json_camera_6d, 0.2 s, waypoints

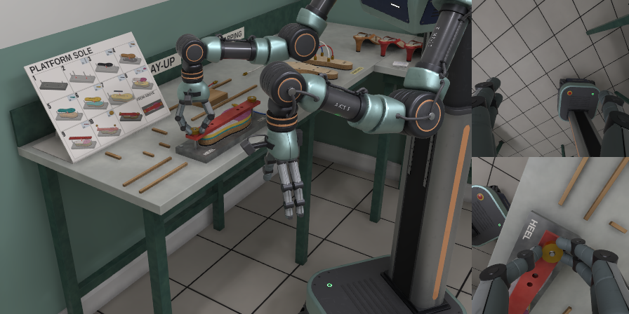R -116 -82 1641, 2 88 47, -100 -2 7, 18, tips 0 -18 145, 12 15 146, -12 19 147. L 90 71 1169, 2 88 47, -31 -44 84, 126, tips 0 75 145, 12 -74 147, -12 -74 147. Base. Camera 1584, -2 -88 -47
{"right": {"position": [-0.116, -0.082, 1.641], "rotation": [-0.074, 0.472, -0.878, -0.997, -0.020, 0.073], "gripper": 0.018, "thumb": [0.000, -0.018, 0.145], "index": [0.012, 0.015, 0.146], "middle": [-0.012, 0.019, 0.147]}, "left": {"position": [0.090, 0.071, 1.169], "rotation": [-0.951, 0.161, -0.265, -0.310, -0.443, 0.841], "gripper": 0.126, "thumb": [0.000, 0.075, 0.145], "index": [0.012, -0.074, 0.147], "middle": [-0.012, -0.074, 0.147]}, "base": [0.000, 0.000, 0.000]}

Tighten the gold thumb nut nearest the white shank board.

{"right": {"position": [-0.116, -0.086, 1.641], "rotation": [-0.073, 0.473, -0.878, -0.997, -0.019, 0.073], "gripper": 0.005, "thumb": [0.000, -0.016, 0.144], "index": [0.012, 0.014, 0.145], "middle": [-0.012, 0.017, 0.146]}, "left": {"position": [0.090, 0.070, 1.170], "rotation": [-0.951, 0.160, -0.266, -0.310, -0.442, 0.842], "gripper": 0.126, "thumb": [0.000, 0.075, 0.145], "index": [0.012, -0.074, 0.147], "middle": [-0.012, -0.074, 0.147]}, "base": [0.000, 0.000, 0.000]}
